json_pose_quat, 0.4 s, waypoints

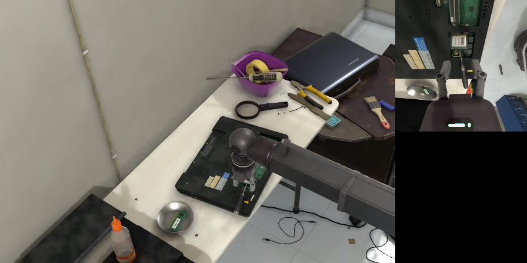R 633 575 54, 3 -2 -100, -53 -85 0, 39. Camera -341 764 1292, 70 -5 -71, -14 -99 -7
{"arm": {"position": [0.633, 0.575, 0.054], "rotation": [0.003, 0.962, -0.274, 0.017], "gripper": 0.039}}

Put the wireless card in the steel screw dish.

{"arm": {"position": [0.659, 0.561, 0.055], "rotation": [0.010, 0.952, -0.303, 0.031]}}
